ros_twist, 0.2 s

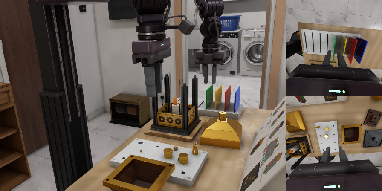R 492 -265 206, 0 0 -100, 0 -100 0, 28. L 502 232 108, 0 0 -100, 100 -1 0, 21. Base. Camera 758 -798 376, -47 83 -29, 88 47 -6

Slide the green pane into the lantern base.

right_twist: {linear: {x: 0.000, y: 0.000, z: 0.000}, angular: {x: 0.00, y: 0.00, z: 0.00}}
right_gripper: {position: 0.028}
left_twist: {linear: {x: 0.002, y: -0.005, z: 0.000}, angular: {x: 0.00, y: 0.00, z: 0.00}}
left_gripper: {position: 0.021}
cmd_vel: {linear: {x: 0.000, y: 0.000}, angular: {z: 0.00}}
